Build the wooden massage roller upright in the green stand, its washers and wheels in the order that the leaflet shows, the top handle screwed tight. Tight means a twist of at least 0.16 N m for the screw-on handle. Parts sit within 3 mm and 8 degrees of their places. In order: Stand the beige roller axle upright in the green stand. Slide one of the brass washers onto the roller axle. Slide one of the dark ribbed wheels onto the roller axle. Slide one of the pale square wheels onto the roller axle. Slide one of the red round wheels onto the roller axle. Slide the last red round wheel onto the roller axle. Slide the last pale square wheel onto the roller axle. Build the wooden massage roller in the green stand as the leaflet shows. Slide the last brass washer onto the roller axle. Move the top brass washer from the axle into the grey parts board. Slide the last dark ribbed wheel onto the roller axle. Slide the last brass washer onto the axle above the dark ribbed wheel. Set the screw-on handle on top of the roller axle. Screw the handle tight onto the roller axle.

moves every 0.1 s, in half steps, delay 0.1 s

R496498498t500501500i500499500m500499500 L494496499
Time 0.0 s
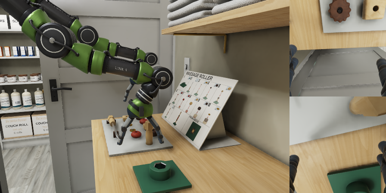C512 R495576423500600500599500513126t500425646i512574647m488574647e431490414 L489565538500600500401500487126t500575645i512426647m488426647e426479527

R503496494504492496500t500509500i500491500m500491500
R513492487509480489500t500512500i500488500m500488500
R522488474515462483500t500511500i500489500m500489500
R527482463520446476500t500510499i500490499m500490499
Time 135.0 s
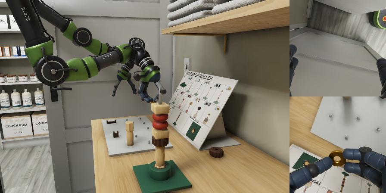C512 R507552460508600495426509567015t500484629i512516631m488516631e418513428 L466565581500600500411500454126t500575645i512426647m488426647e410479549

hold
hold
hold
hold
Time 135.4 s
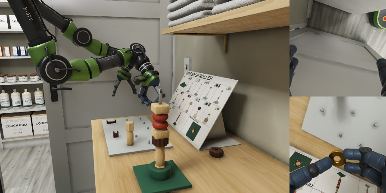C512 R507556465508600495427509567015t500484629i512516631m488516631e419512430 L466565581500600500411500454126t500575645i512426647m488426647e410479549

hold
hold
R501498498
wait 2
R499498498
hold
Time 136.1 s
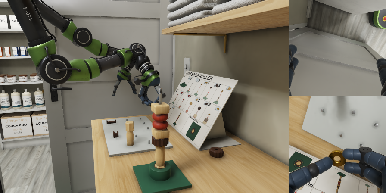C512 R507556465508600495427509567015t500484629i512516631m488516631e419512430 L466565581500600500411500454126t500575645i512426647m488426647e410479549

hold
R499502498 L497500497e505496503
R499514498e503514503 L497512497e505508503
R498532499e503532503 L497530497e505526503
R498548499e501546502 L496548499e507534504
R498562499e502552501 L496560499e514530508
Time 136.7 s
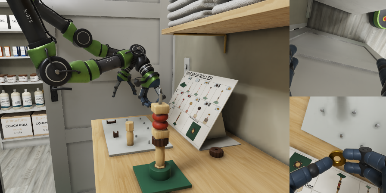C512 R507558465508600495427509567015t500484629i512516631m488516631e419515430 L466568581500600500411500454126t500575645i512426647m488426647e410481549

R498560499e502552501 L496558499e514530508
R498556499e502550501 L497554497e511534505
R499550498e503550503 L497548497e505544503
R497552497e504552501 L497548497e505544503
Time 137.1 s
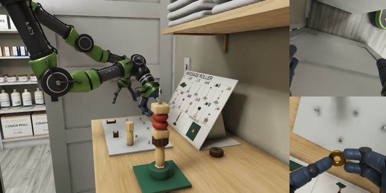C512 R507569465508600495426509567015t500484629i512516631m488516631e419524430 L466578581500600500411500454126t500575645i512426647m488426647e412488550

R497548497e503552503 L495544497e500552500
R498536499e503548503 L495534497e493562496
Re505530503 Le493544496
hold
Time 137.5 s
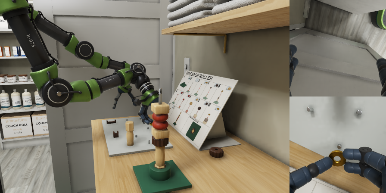C512 R507577465508600495427509567015t500484629i512516631m488516631e419533430 L466587581500600500411500454126t500575645i512426647m488426647e411498549

L496498499
hold
hold
R499504498
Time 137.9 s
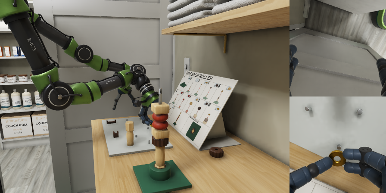C512 R507578465508600495427509567015t500484629i512516631m488516631e419535430 L466587581500600500411500454126t500575645i512426647m488426647e410501549

R499518498501502498500i500496499m500495498
R497534497
R497544497
R496544499
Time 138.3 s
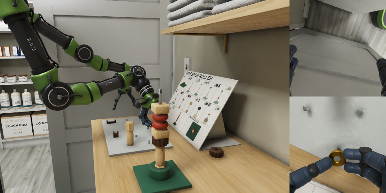C512 R507581465509600495427510568015t500484629i512516631m488516631e419535430 L466588581500600500411500454126t500575645i512426647m488426647e410501549

R498538499
R498530499
R499520498
hold
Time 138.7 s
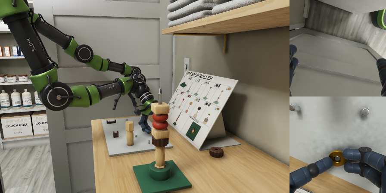C512 R507588465509600495427510568015t500484629i512516631m488516631e418535429 L466588581500600500411500454126t500575645i512426647m488426647e410501549

hold
hold
Rt500503499i500498500m500498499
Rt500501500i500500501m500500501
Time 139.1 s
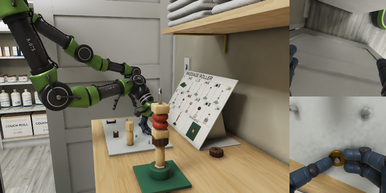C512 R507589465509599495427510568015t500483629i512515631m488516631e418535429 L465588581500600500411500454126t500575645i512426647m488426647e410501549

Rt500498500i500502500m500502500
Rt500497500i500503500m500503500
Rt500495500i500505499m500505499
Rt500491500i500509500m500508500
Rt500484502i500519501m500515502
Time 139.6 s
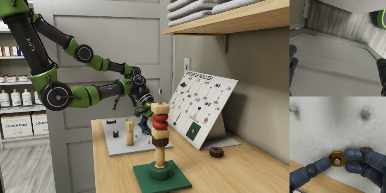C512 R507589464509600495427510568020t500481629i512518631m488518631e418535429 L466588581500600500411500454126t500575645i512426647m488426647e410501549

R498498499t500486503i500521503m500513503
Rt500491502i500519502m500510502
Ri500514502m500507502
Rm500506502
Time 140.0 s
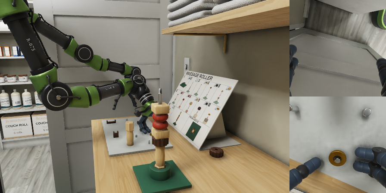C512 R507589464509600495427510568050t500466632i512535632m488531632e418535429 L465588581500600500411500454126t500575645i512426647m488426647e410501549

Ri500507502
Ri500505503m500505502
Ri500503503
R496502499i500502503
R496500499i500501503
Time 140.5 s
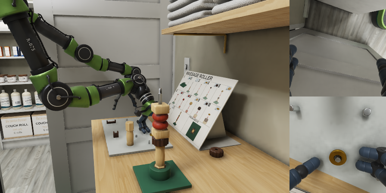C512 R507588464508600496427509568055t500465632i512539632m488534633e418535429 L465588581500600500411500454126t500575645i512426647m488426647e411501549

R501490498500500500500i500501503
R507472496501502502500i500500503
R526448486503506505500i500499502m500499500
R550426470506508510500i500496499m500497499
